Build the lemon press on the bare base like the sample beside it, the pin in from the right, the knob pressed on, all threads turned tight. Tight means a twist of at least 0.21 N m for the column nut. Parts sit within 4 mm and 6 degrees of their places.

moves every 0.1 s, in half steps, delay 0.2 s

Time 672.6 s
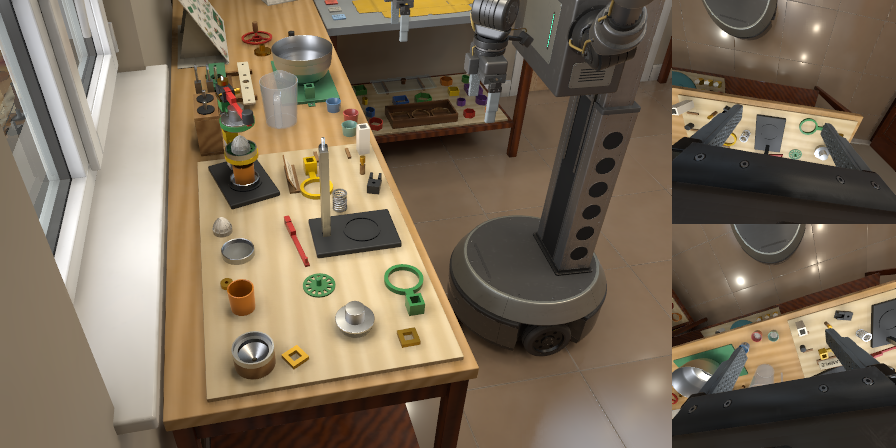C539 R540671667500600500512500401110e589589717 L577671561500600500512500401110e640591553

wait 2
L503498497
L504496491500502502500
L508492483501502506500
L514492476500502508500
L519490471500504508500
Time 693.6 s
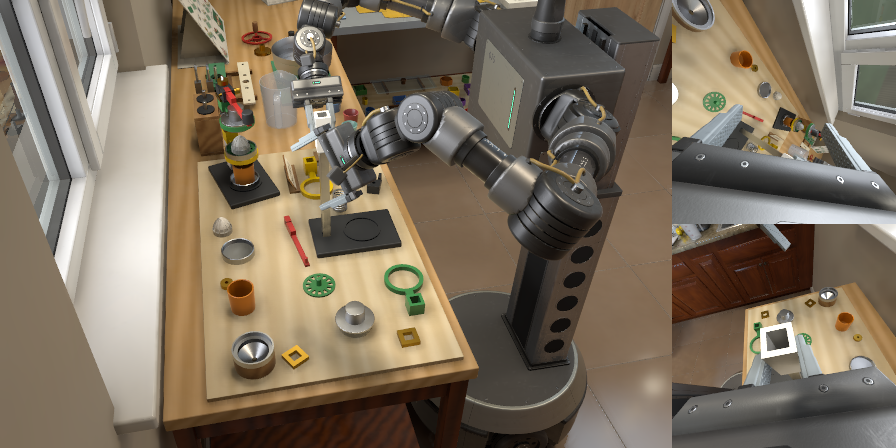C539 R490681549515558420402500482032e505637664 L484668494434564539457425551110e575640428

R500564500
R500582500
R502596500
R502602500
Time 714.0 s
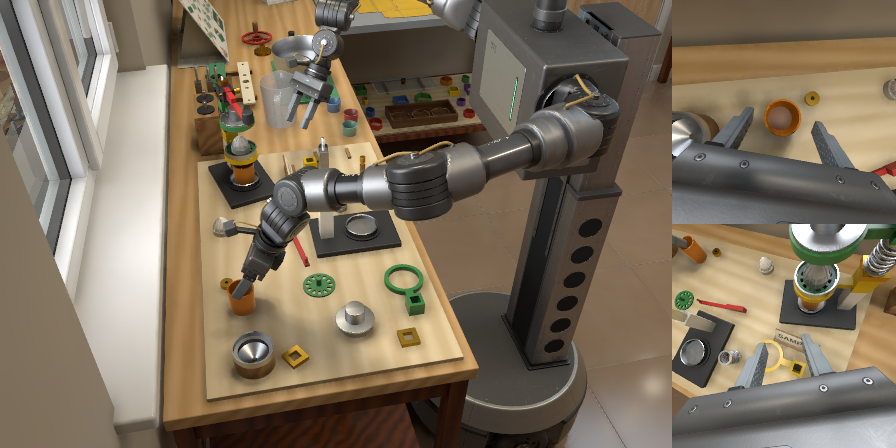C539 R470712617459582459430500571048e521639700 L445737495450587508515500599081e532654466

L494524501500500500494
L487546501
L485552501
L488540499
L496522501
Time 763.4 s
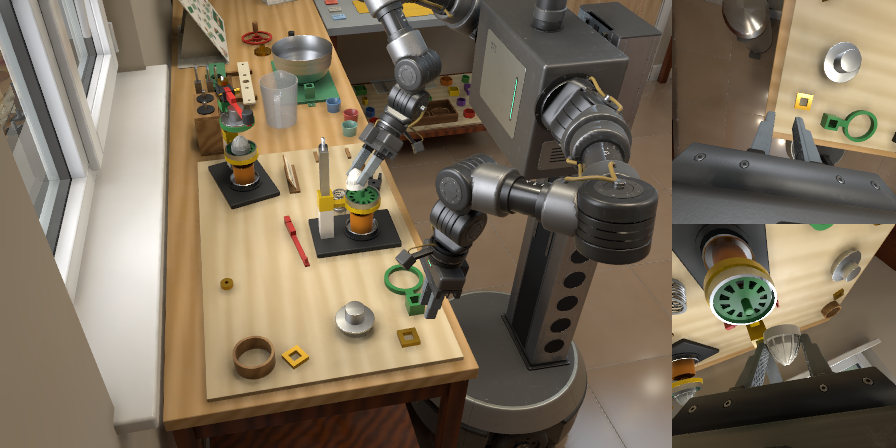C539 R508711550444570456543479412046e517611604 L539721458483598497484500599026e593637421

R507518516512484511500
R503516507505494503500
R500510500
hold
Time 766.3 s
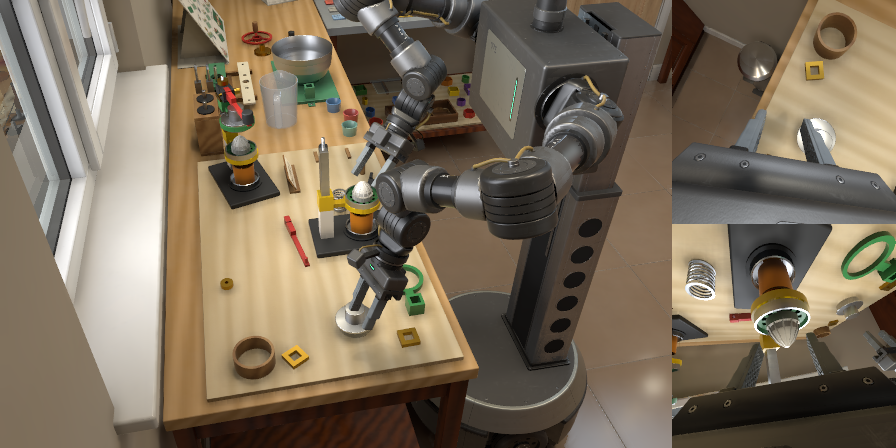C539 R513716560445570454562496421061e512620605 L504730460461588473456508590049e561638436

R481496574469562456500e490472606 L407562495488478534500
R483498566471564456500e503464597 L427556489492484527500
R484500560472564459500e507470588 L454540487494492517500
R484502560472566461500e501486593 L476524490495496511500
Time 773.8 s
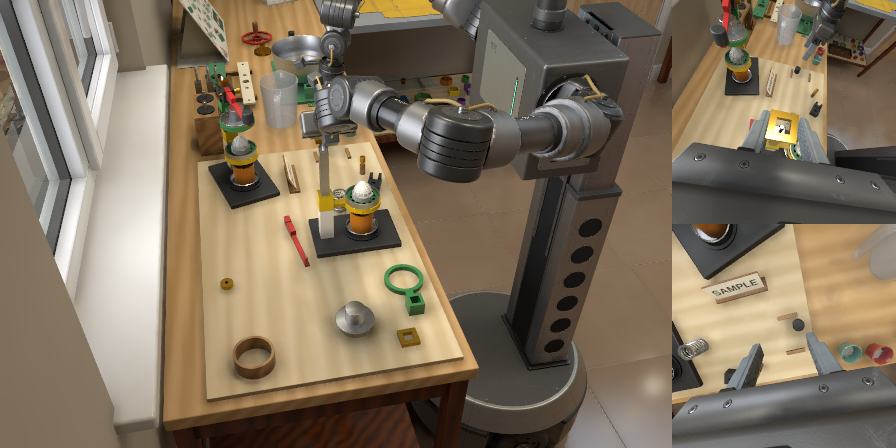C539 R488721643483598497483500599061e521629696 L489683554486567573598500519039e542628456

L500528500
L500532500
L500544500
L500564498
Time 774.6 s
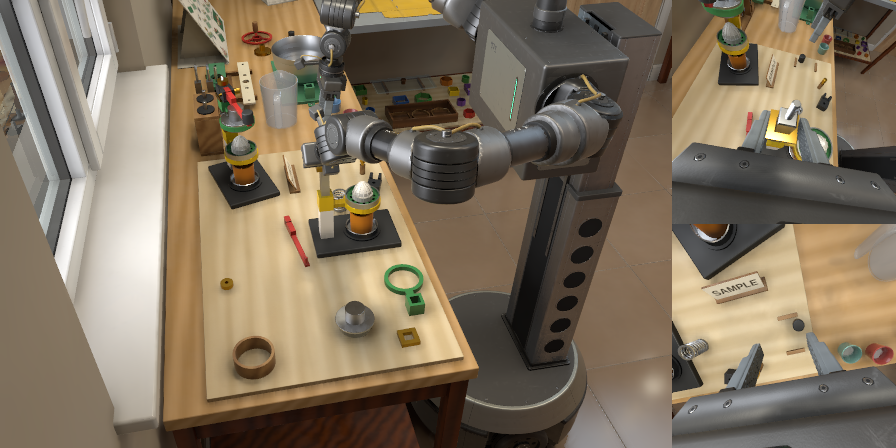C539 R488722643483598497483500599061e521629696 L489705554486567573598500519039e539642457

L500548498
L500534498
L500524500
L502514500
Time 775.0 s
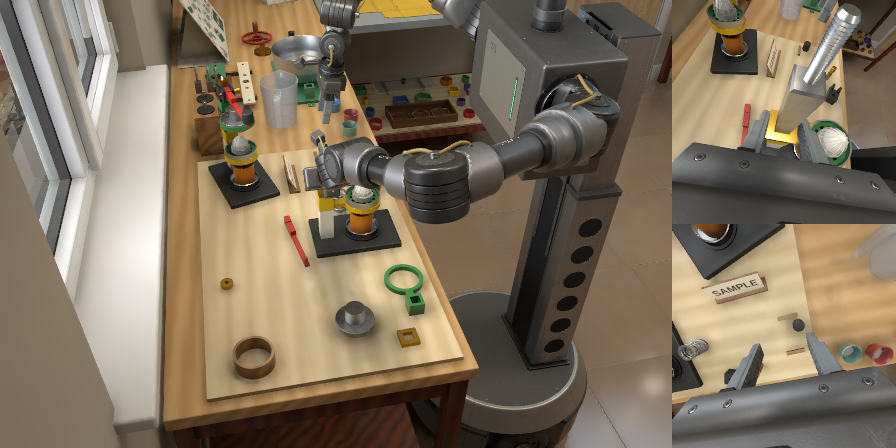C539 R488722643483598497483500599061e521629696 L489716554486567573598500519039e538649457

hold
hold
hold
R507496469493490503503 L500502498500500498515
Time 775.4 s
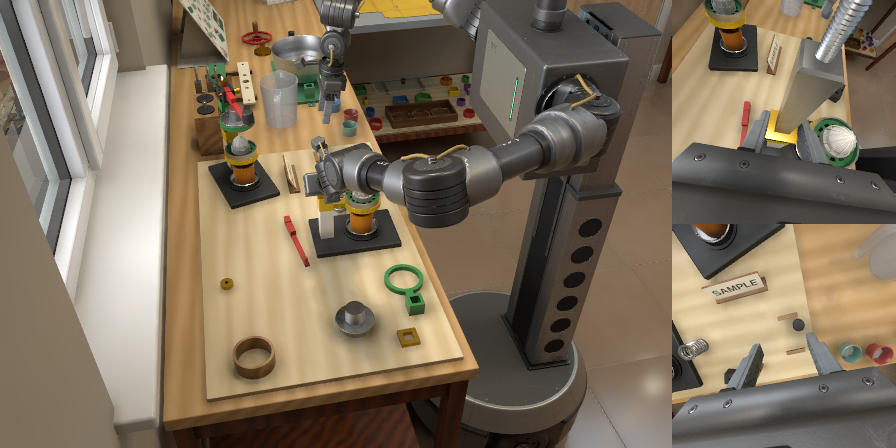C539 R488721643483598497483500599061e521629696 L489719554486567573598501519039e537651458

R515496436486476507500
R525504399478456514500
R531516380471442520500e490534500 L501498494
R533526372467434527500 L504482480
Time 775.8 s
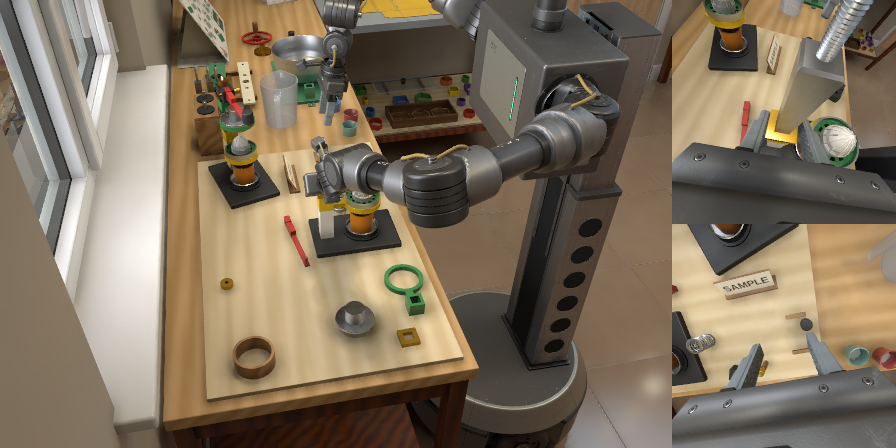C539 R489721637481598491476504597063e520630696 L489719554486567573598500519049e537651458

R530530376466432533500 L507466461498498498500e523468470
R528536379466436540500 L512460429497492497500e542458450
R525542381466438543500 L513466396493482494500
R521548392470448540500 L512478376490474491500
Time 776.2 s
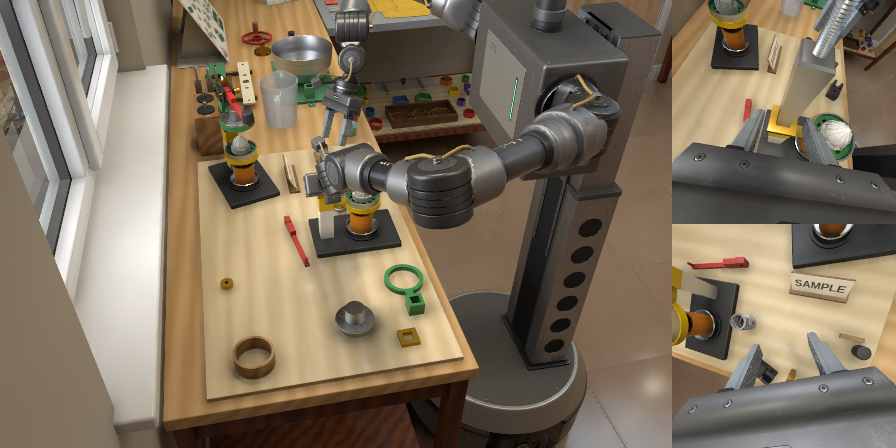C539 R495726613475589463436514576064e517639695 L490716550486568572598500519054e540648455

R513550407475460537500 L512490367488466491500
R505542433484474527500 L511502363488462491500
R500530463490486516500e500550490 L511508363488458491500e576486444
R500514484 L509512361488456491500
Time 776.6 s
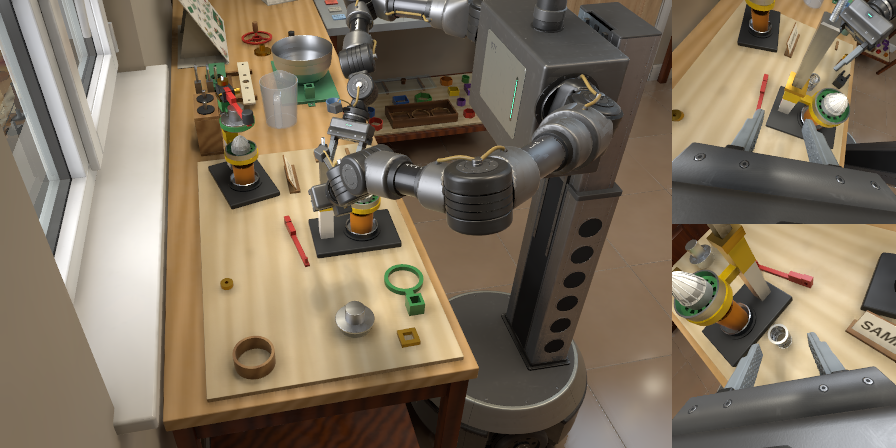C539 R499735591471572437411505545064e516662694 L492711527477573565593497536054e553642441

R501506494497498503500 L509514363489454493500
L509518363489454495500
L509520363491456496500
L509522363493456496500e569508468
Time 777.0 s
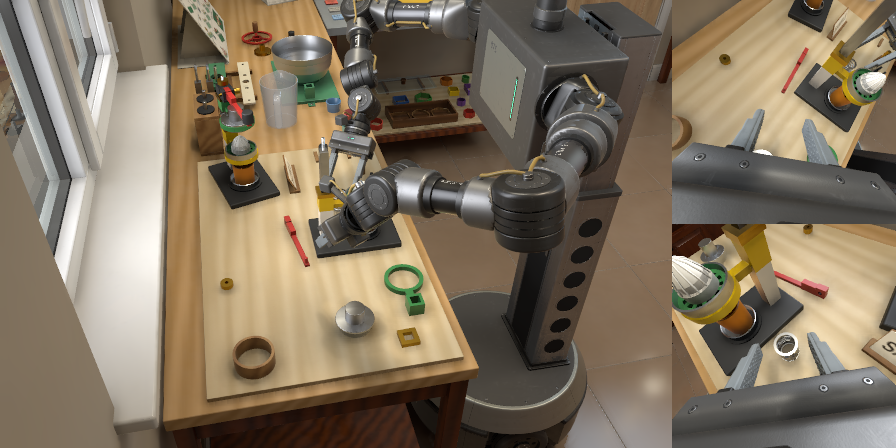C539 R499739585471567432408500539064e516668693 L494713500464579550578496562054e569641430

L508522366494460499500e563512473
L507520379494466501500e556514478
L508518393496472501500e549514482
L507512424498482502500
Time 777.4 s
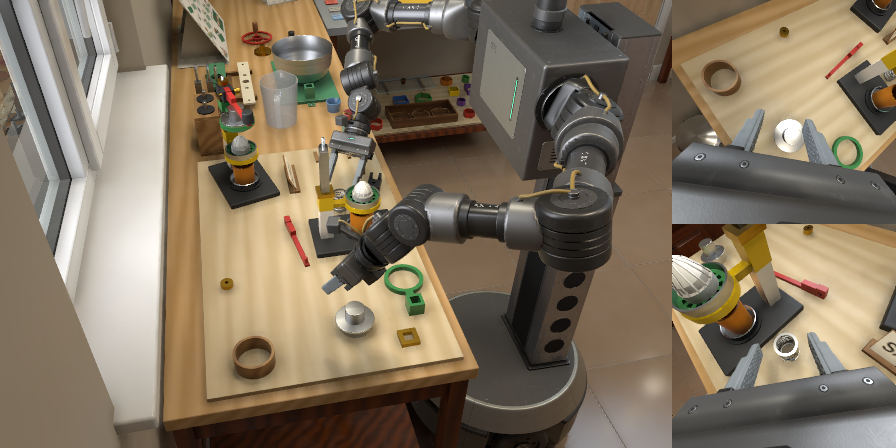C539 R499739585470567432408500539064e516668693 L496717472453582534556498583054e583643423

L503504449498490500500
L501502478498496500500
L499500494
L500500500
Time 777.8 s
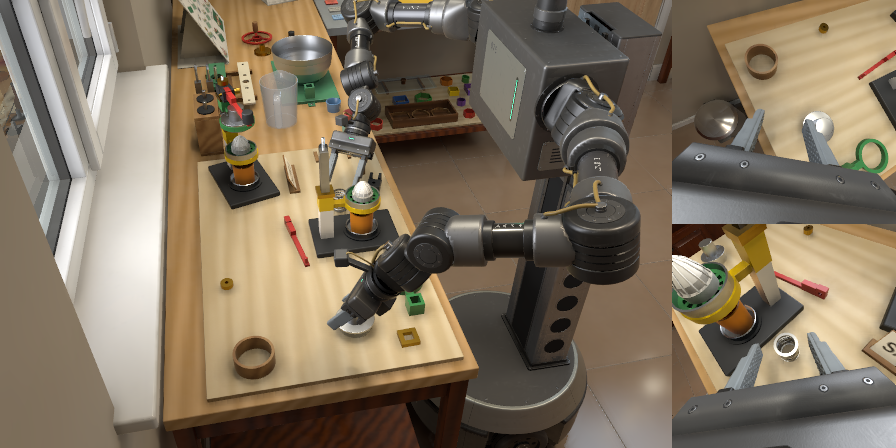C539 R499739585470567432408500539064e516669693 L497720455449582525544500590054e591645421

hold
hold
R496530489500500500493
R491558477500500498500
R491566475
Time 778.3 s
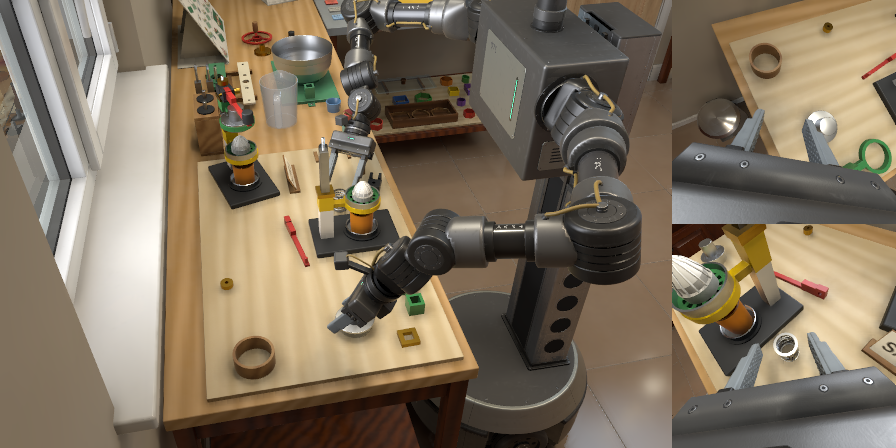C539 R499739585470567432408500539064e516668693 L497720454448582524543500590054e591645421

R490548481
R496526489
hold
hold
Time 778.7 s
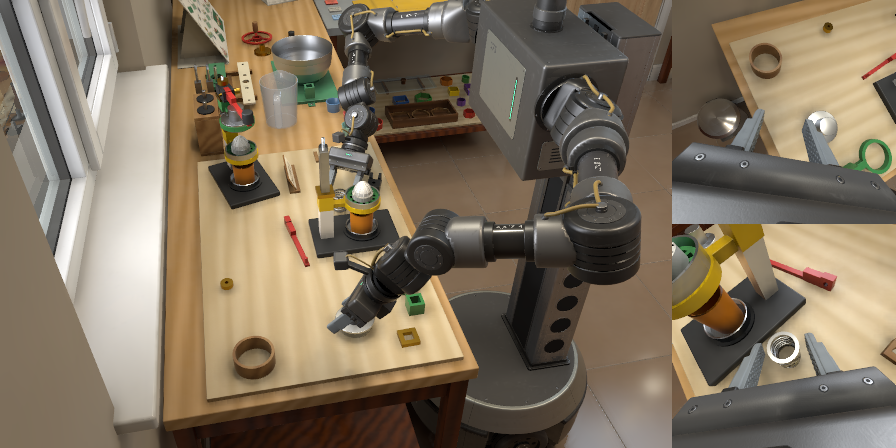C539 R497750581471567432408500539057e515677688 L497720454448582524543500590054e591645421

R500500502
hold
R500500500500500500477
hold
hold
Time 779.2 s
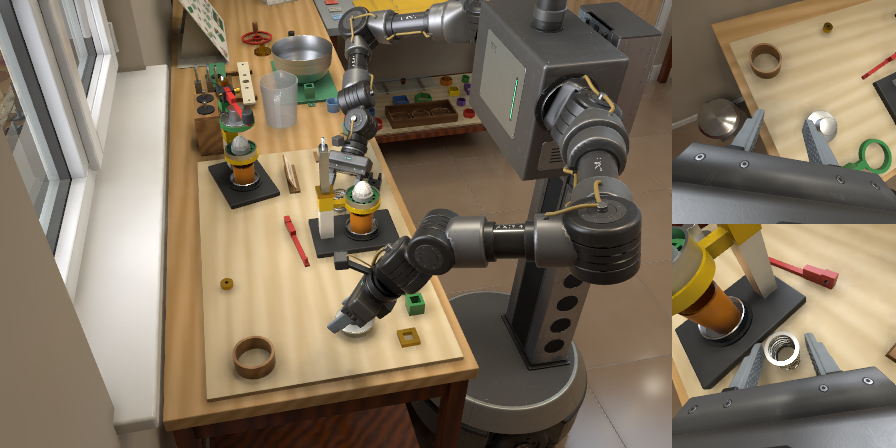C539 R497751581471567432408500540057e515678687 L497720454448582524543500590054e591645421

hold
hold
hold
R500484500500500500495
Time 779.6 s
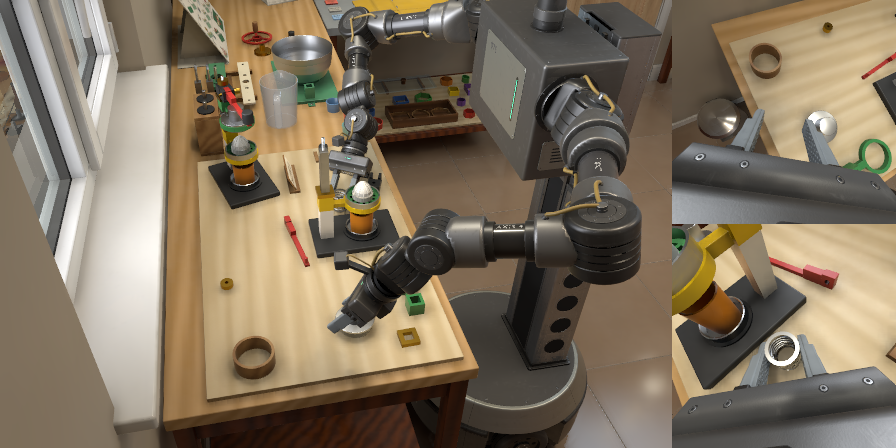C539 R497751581471567432408500539038e515678687 L497720454448582524543500590054e591645421

R499458496e489464502
R497422487500496500500e481438492
R495394476500492500500e474412486
R493374468500488500500
R494368464502486500500
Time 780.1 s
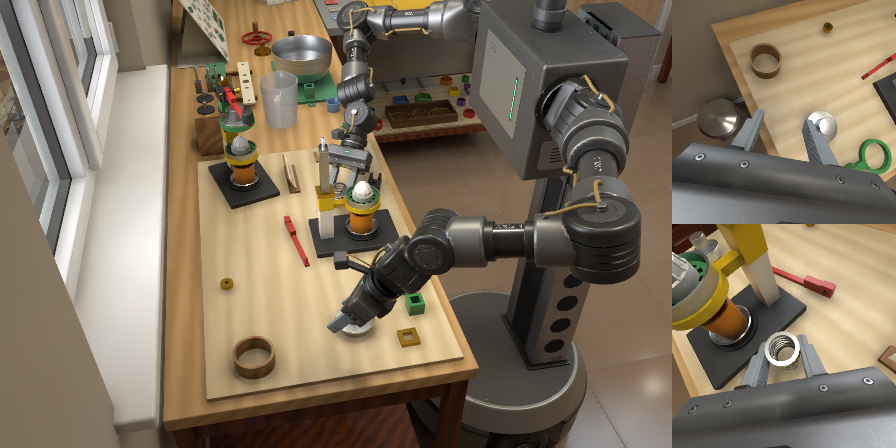C539 R497743580471567431408500539038e513672687 L497720454448582524543500590054e591645421

R492364463502486500500
R492366461500484500500
R492366461500484500500e498396473
R491364459500484500500e503396470
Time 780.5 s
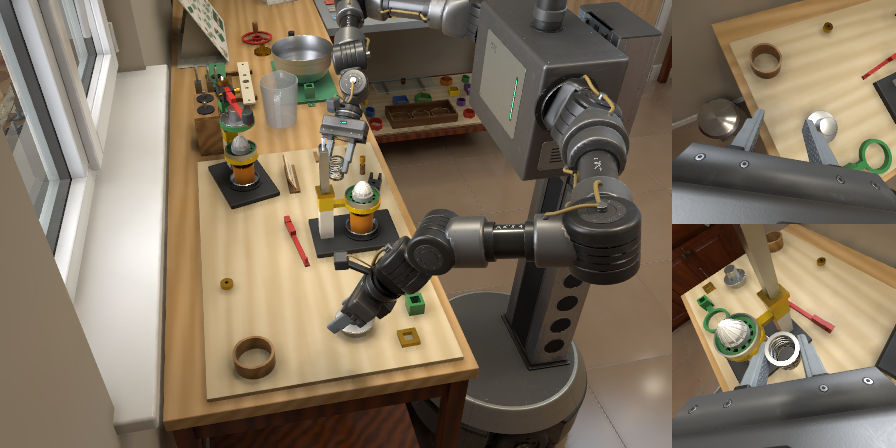C539 R495717573477567430405500530038e508651682 L497720454448582524543500590054e591645421

R491368457500484500500e506406464
R490368453500484500500e508414465
R487372450500486500500e508422457
R484376443500486500500e508428448
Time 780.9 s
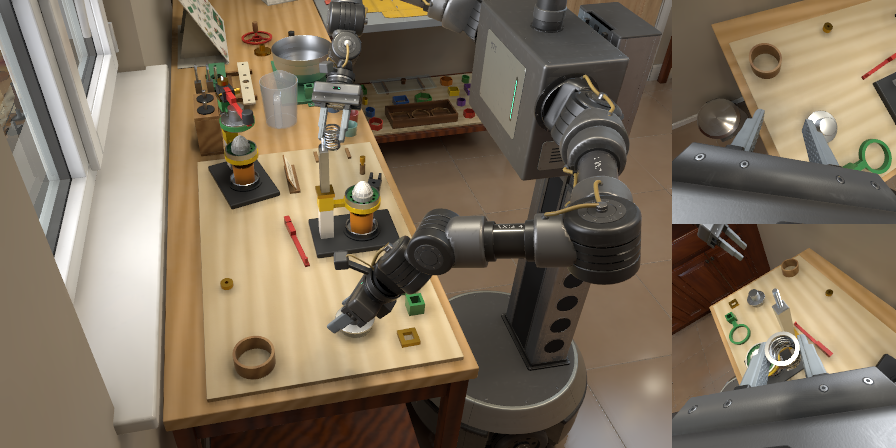C539 R494690565485567428402500520038e509631676 L497720454448582524543500590054e591645421

R487418442498488500500
R487484450498492500500
R489532469498496500500
R493544486
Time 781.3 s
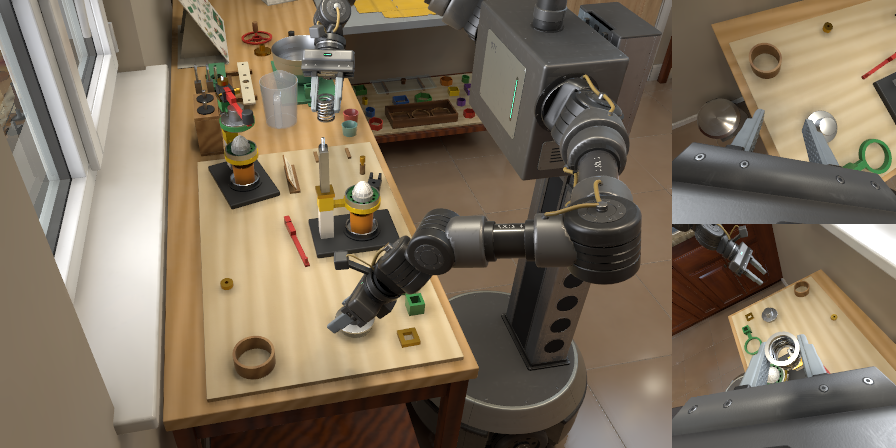C539 R491667554493567427400500510038e510617666 L497720454448582524543501590054e591645421

R497534497500498502500
R502524500
R502512500
R502506500
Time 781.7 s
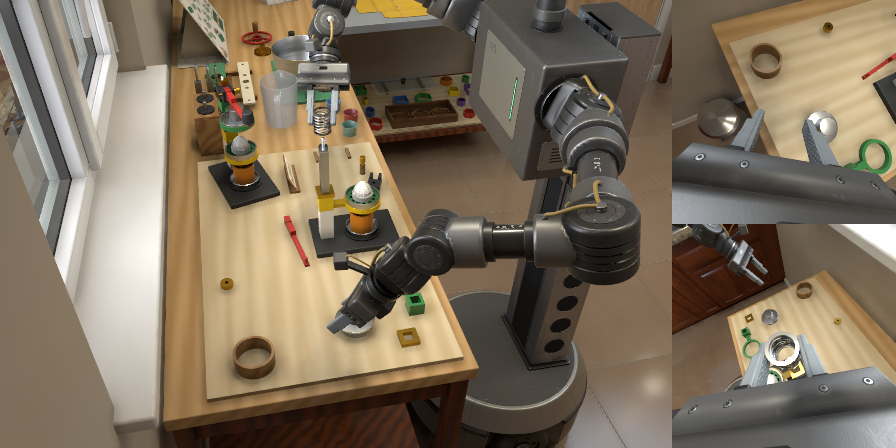C539 R489674549495567426400500508038e507622662 L497720454448582524543500590054e591645421

hold
hold
hold
hold
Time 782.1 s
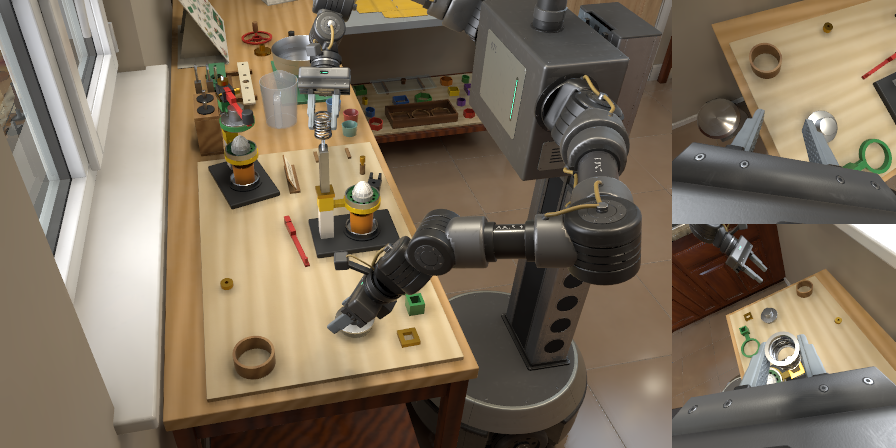C539 R490676549494567426400500507038e506623662 L497720454448582524543500590054e591645421

hold
R500518500
R500536500
R500546502498500498500
R500540502
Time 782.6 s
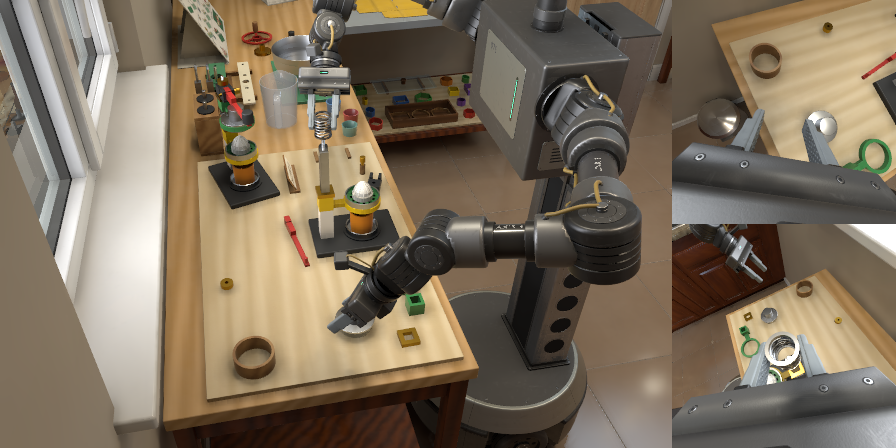C539 R490677549494567426400500507038e506623662 L497720454448582524543500590054e591645421

R500532500
R500526500
R500530500
R502540500e495518497
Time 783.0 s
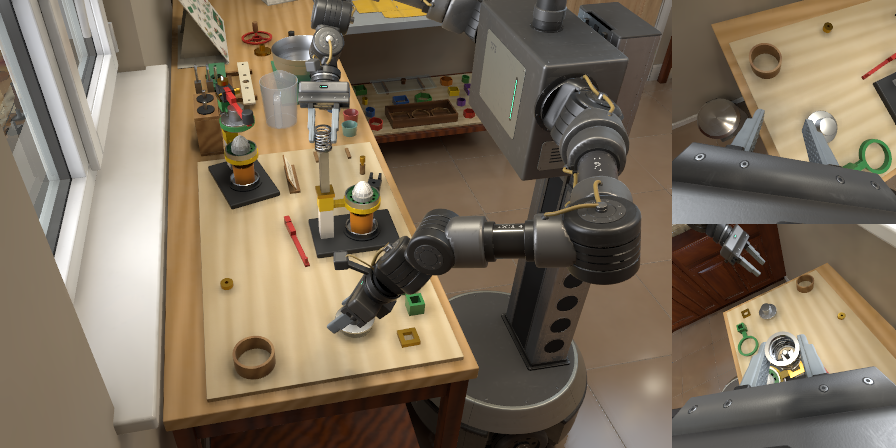C539 R490685550495567426400501507038e504629662 L497720454448582524543500590054e591645421

R502558500
R500574500
R500580500
R500572502
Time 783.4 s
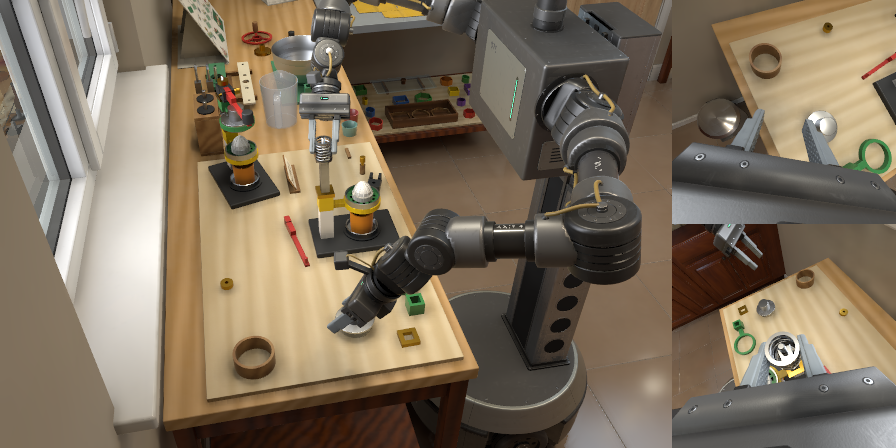C539 R490693549495567426400501507038e503633662 L497720454448582524543500590054e591645421

R500558502
R500544500
R500532500
R500524500
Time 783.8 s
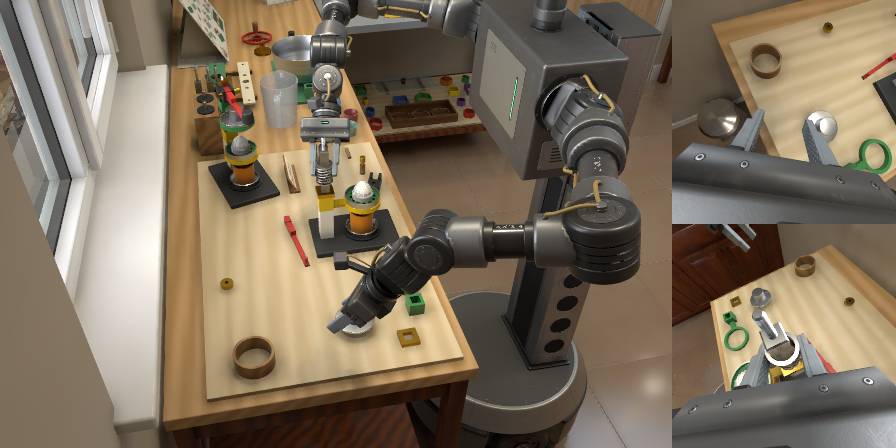C539 R490708549495567426400501507038e501644661 L497720454448582524543500590054e591645421

R502514502
hold
hold
R500502500
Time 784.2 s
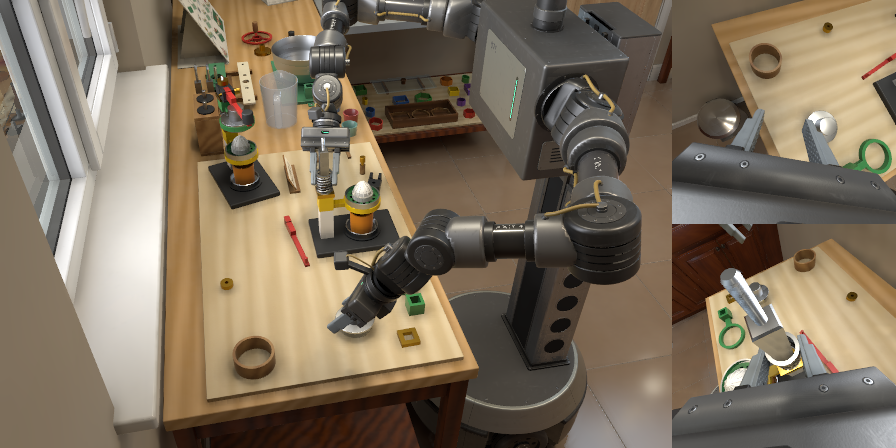C539 R489713549495567426400501507038e501648661 L497720454448582524543500590054e591645421

hold
hold
hold
R500502500500500500515 L520498521502494492504
R500500502 L545498545502488484500
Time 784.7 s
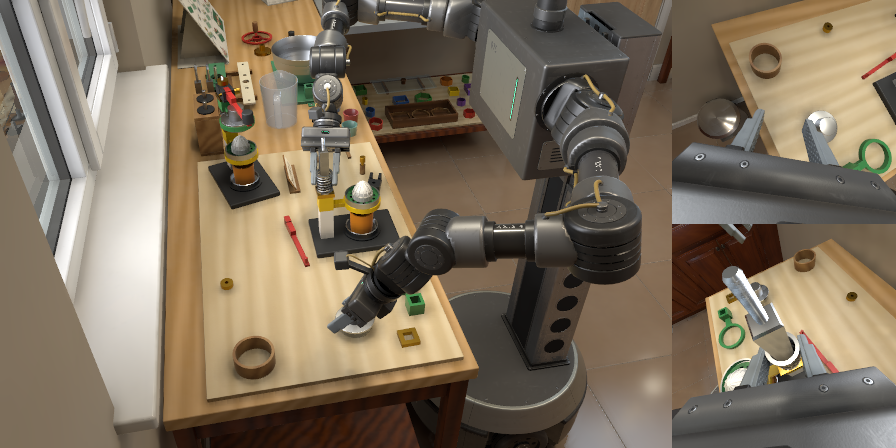C539 R490713549495567426400500507038e501648661 L497720454448582524543500590054e591645421

R502500502 L570510569502478474500
R501496506 L588524584500470463500
R502482519 L597540590498462456500e428472529
R501466541 L598548590495458452500e400468543
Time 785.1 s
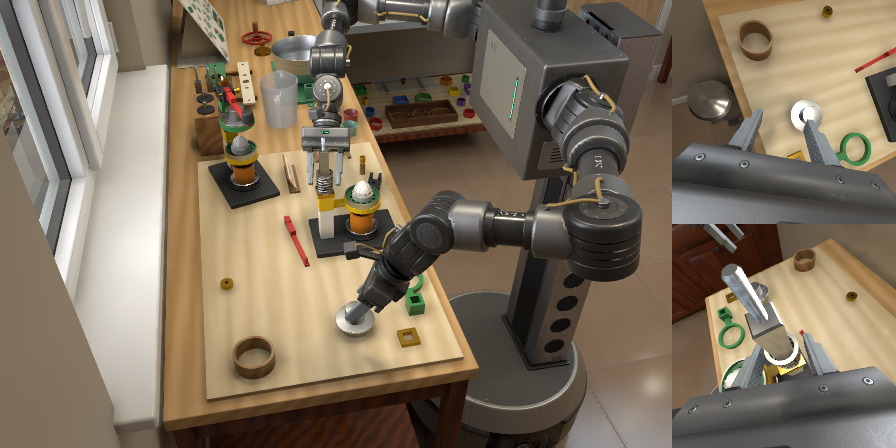C539 R490713550495567426400500507053e501648661 L507721463457588520533494594058e590644421

R498452571502506498500 L597558588492456453500e385476554
R493450595507514497500e533444581 L593564585492456455500
R482470615512526494500 L580568572490462463500
R470498624516536491500 L563566555490470471500
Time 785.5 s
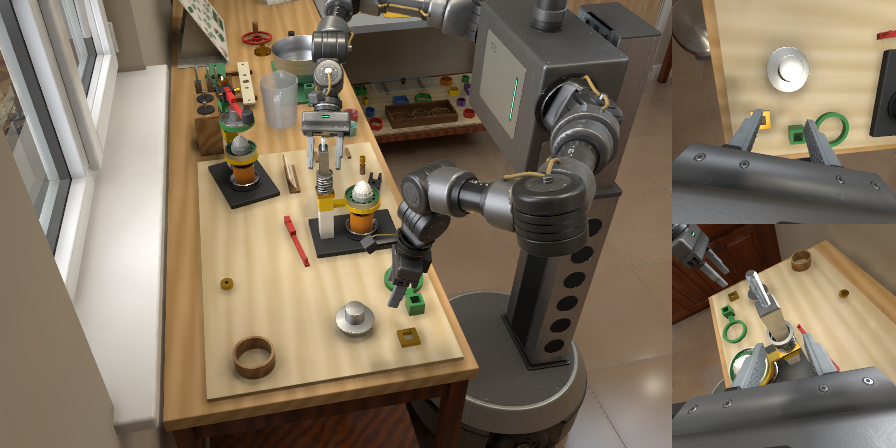C539 R489706560493567427401501510053e503644669 L527732481482598508502492600058e573639428

R458524630518544492500 L541554536494480482500
R453540627518548492500 L522536519496490489500
R451550626516552493500e531502552 L510520509
R453554618513552495500
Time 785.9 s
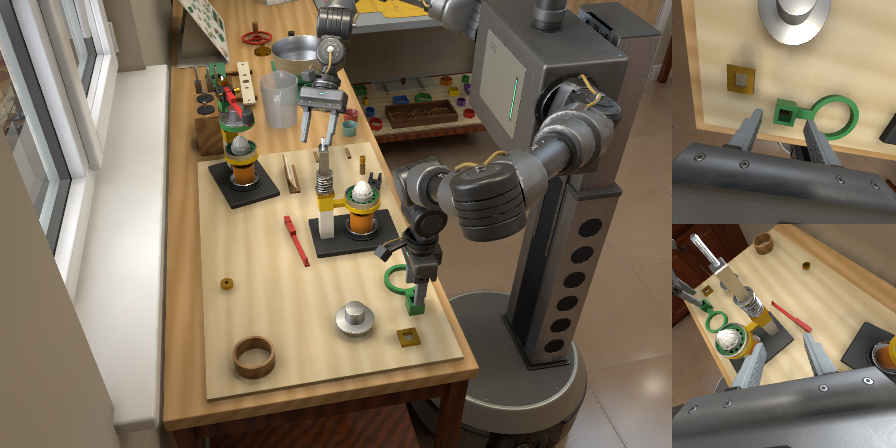C539 R483706585479575437406503535053e511637685 L538744491499600500482499598058e554643440

R454554611513546499500
R460548595511536498500
R469534573506524499500
R478520550504516501500 L500500500500498500500
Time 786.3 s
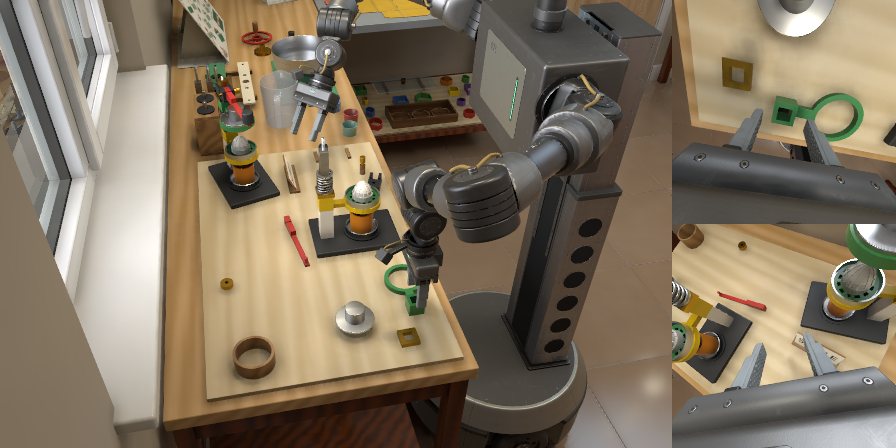C539 R474716608463581454423501564053e517639695 L539745492500600500482500598058e552645442

R490508524
hold
L500500498
hold
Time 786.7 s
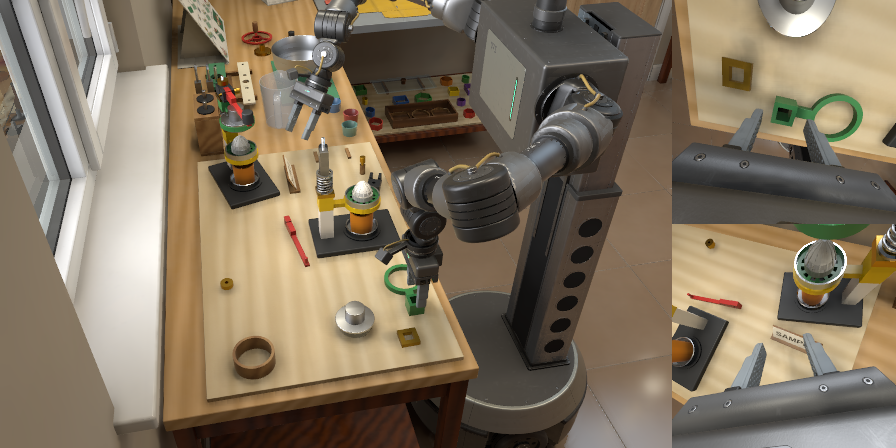C539 R470720617459582460430500571053e520642699 L539745492500600500481500598058e552645442

hold
L498518500500502500494
L498534500
L498540498
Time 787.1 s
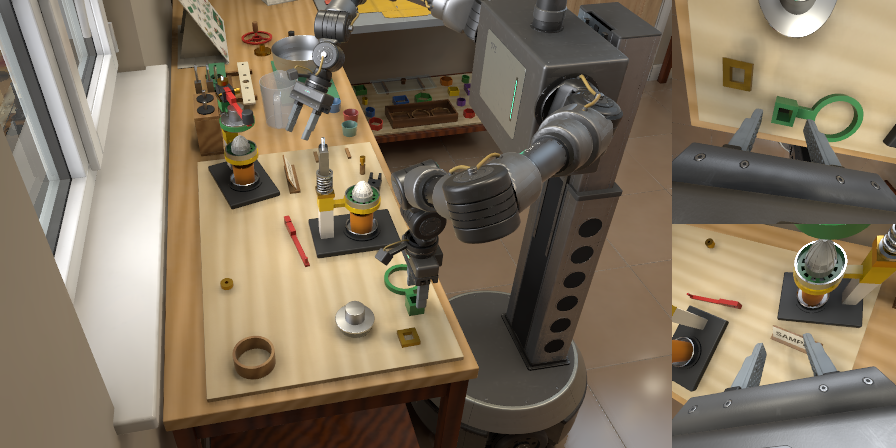C539 R470720617459582460430500571053e520642699 L539746492500600500481500598058e552646442

L498532498500500502500
L500518500
hold
hold
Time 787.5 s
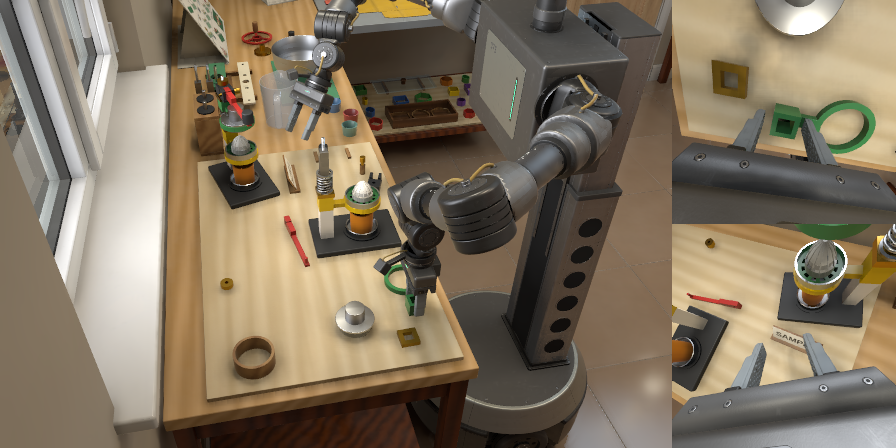C539 R470720617459582460430500571053e520642699 L538753492500600500482500598052e551650442

hold
hold
L500500500500500500474
hold
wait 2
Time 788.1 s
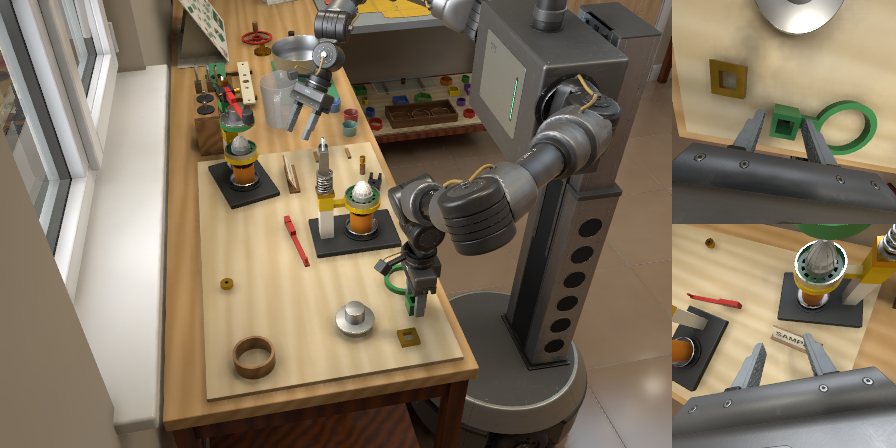C539 R470720617459582460430500571053e520642699 L538753492500600500482500598052e551651442

hold
hold
L497486503500502500500
L494460509500506500490
L482430525500516500500
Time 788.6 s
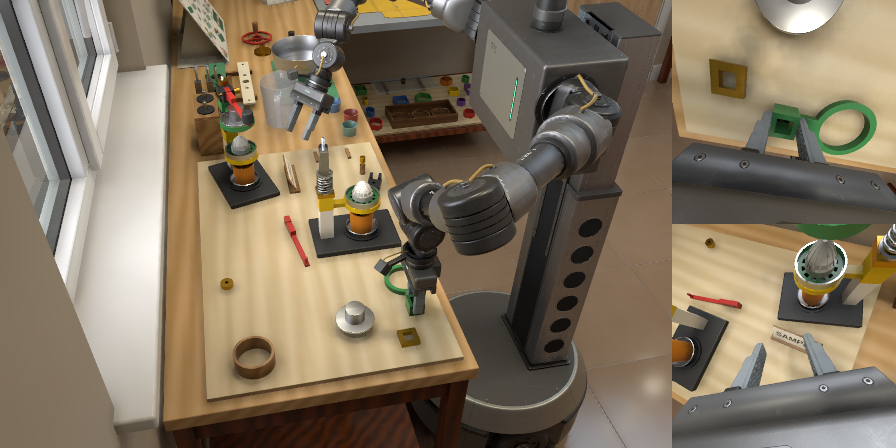C539 R470720617459582460430500571053e520642699 L538753492500600500482500598033e551651442

L467408544500528500500e473422537
L452394559500542500500e465410556
L446390566500550498500e467410562
R500500502 L445392570500556498500e474416562
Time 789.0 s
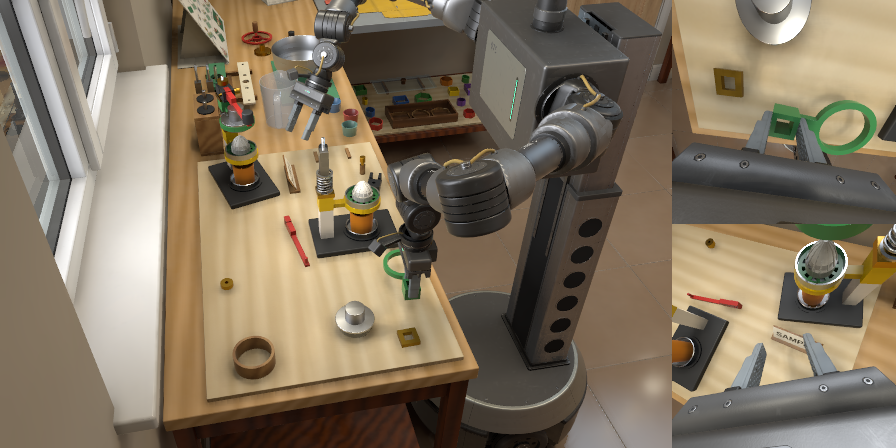C539 R470720616459582460430500571053e520642699 L535741496499600500492500600033e548642445

L443392571502562500500e479420567
L443396571500564500500e482422570
L442396573500566500500e486426573
L440398576500566500500e489428577
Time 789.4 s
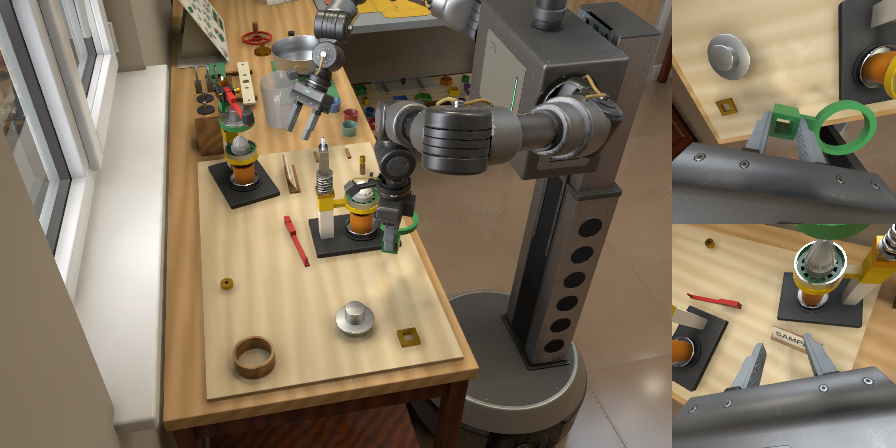C539 R470720617459582460430500571053e520642699 L524719510500600500531500595033e543624458

L440400576502566500500e492434580
L437402578502566500500e495436587
L437404578502564500500e499438596
L436410582500560500500
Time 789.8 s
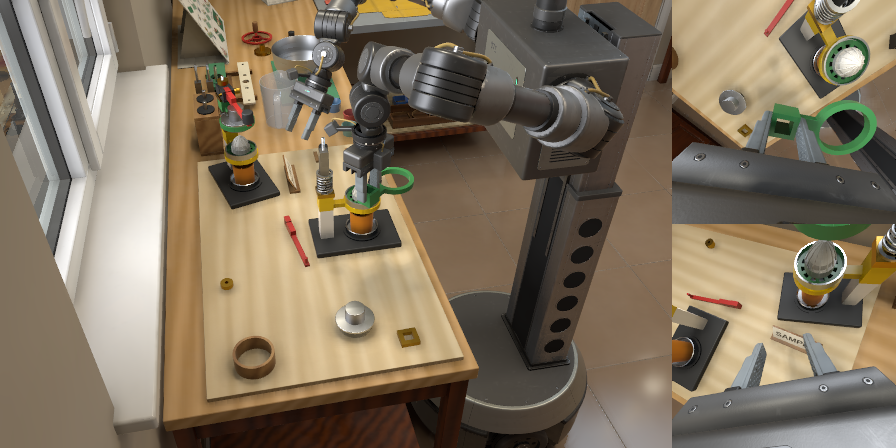C539 R470720617459582460430500571053e520642699 L512699525500600499570500572033e540609474

L434416583500554500500
L440432576500544502500
L446454566502534502500
L460480548502522500500
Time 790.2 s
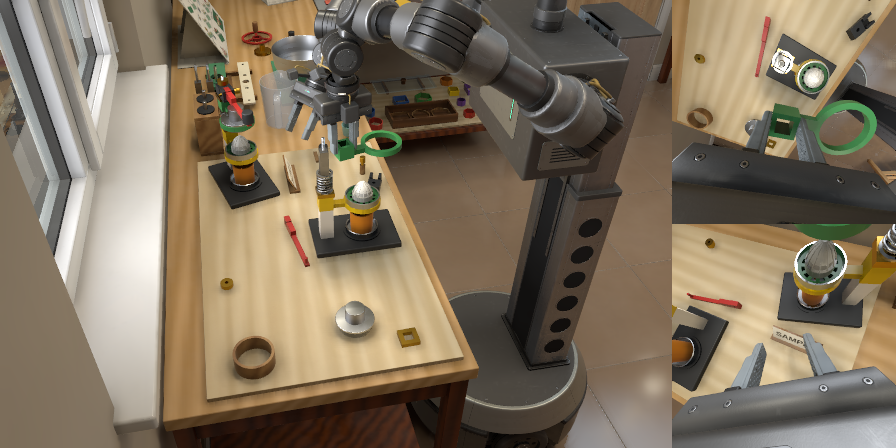C539 R470720617459582460430500571053e520642699 L499680541501600500593499537033e540598495

L473502531502514500500
L484514515
L494518507500502500500
L500512502
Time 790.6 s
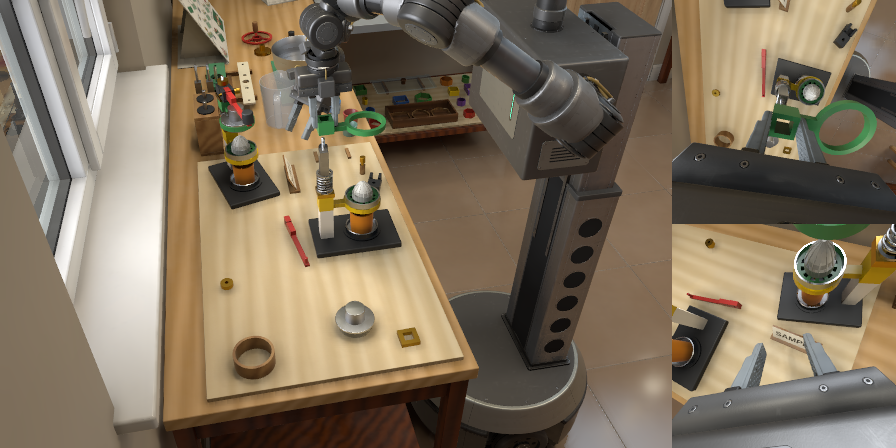C539 R470720617459582460430500571053e520642699 L490675552500600500598500520033e539597511

hold
hold
hold
L500518498
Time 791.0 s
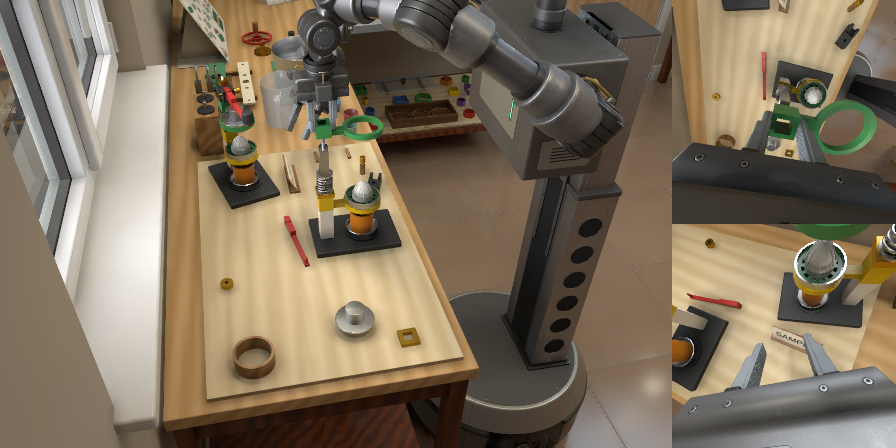C539 R470720617459582460430500571053e520642699 L490678553500600500598500519033e538598512

L500536498500502500500
L500544498
L500538498
L502530500
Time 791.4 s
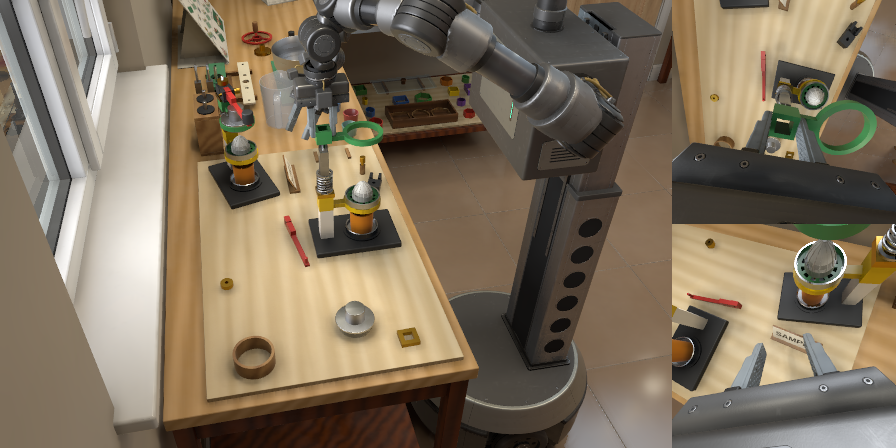C539 R470720617459582460430500571053e520642699 L490682553500600500598500518033e536600511

L502524500
L502524500
L500530498
L500540498
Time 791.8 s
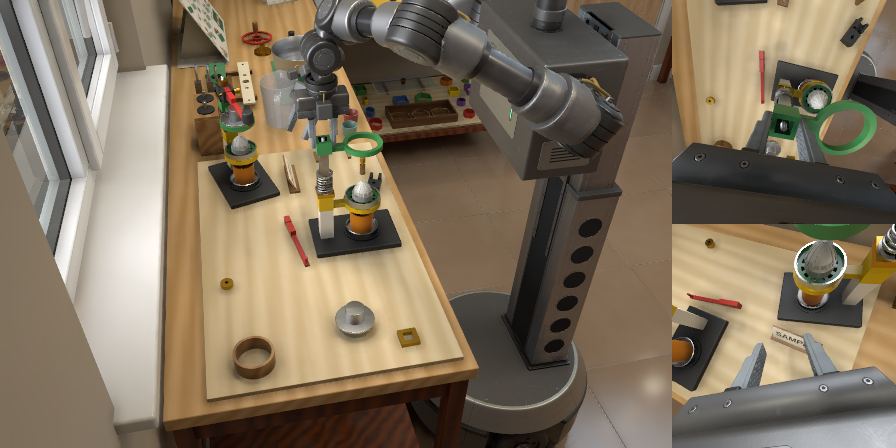C539 R470720617459582460430500571053e520642699 L490689553500600500598500518033e534604509

L500548500
L500544500
L500538500
L500528500
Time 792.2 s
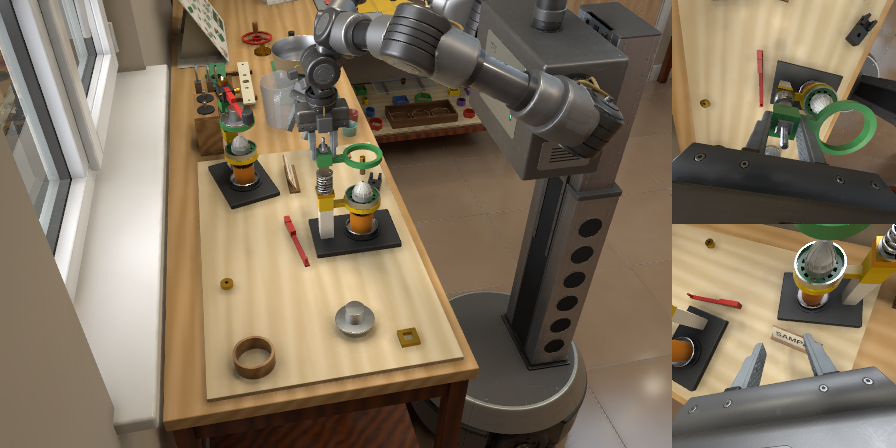C539 R470720617459582460430500571053e520642699 L490697553500600500598500518033e532609508

L500520500
L500510498
hold
hold
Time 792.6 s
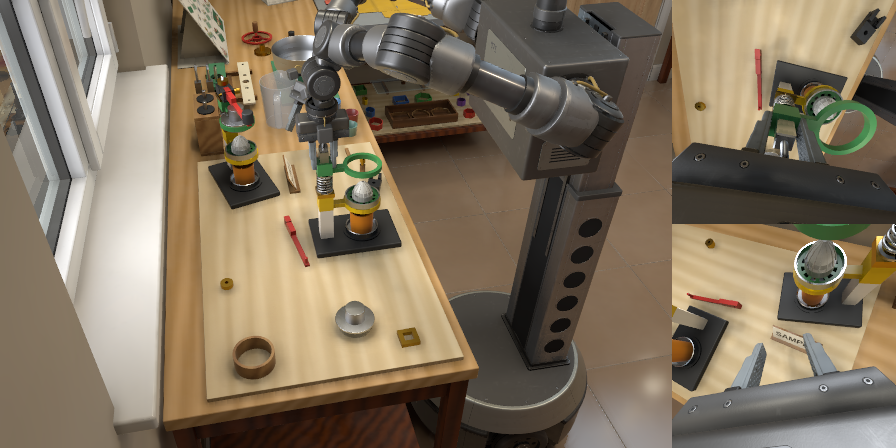C539 R470720617459582460430500571053e520642699 L490702553500600500598500518033e530613508

hold
L500504500500500500516
L500502500
hold
hold
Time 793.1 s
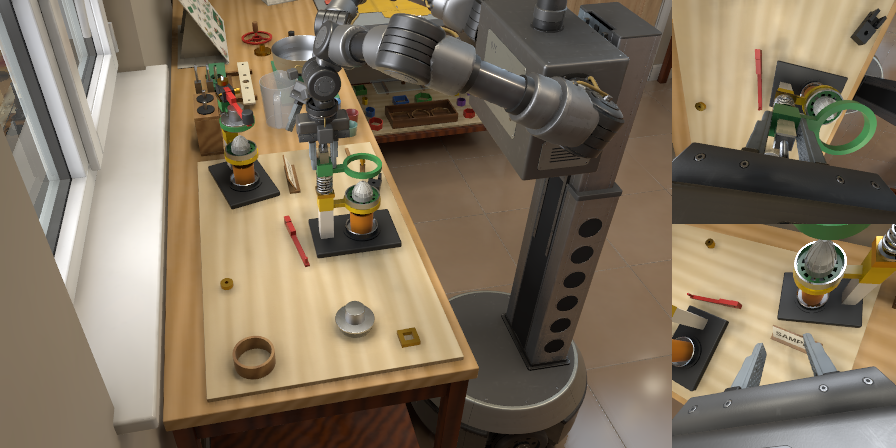C539 R470720617459582460430500571053e520642699 L490702553499600500598501518035e529613508

hold
hold
hold
hold
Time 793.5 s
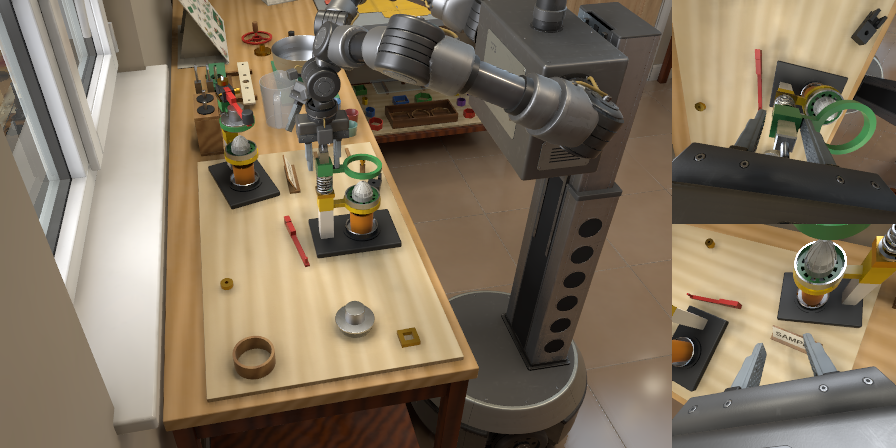C539 R470720617459582460430500571053e520642699 L489703553500600500598500518049e529613508

L500486498
L502462500
L503432495
L506410485
L511424453
